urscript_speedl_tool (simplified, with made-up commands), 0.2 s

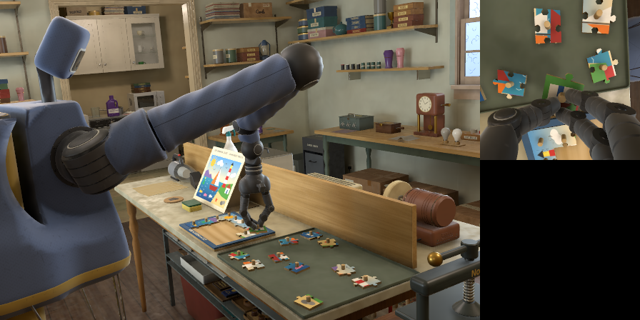R 17 558 1654, -1 100 -1, -97 -1 -25, 0, tips 0 -11 176, 15 16 178, -15 4 178. Base. Camera 656, -2 20 98, 100 8 0

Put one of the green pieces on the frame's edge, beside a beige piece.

speedl(in_tool([-0.109, 0.068, -0.052, 0.00, -0.02, 1.29]), a=5)
rq_move(255)
set_thumb([0.000, 0.000, 0.000])
set_index([0.000, 0.000, 0.000])
set_middle([0.000, 0.000, 0.000])
set_base([0.000, 0.000, 0.00])
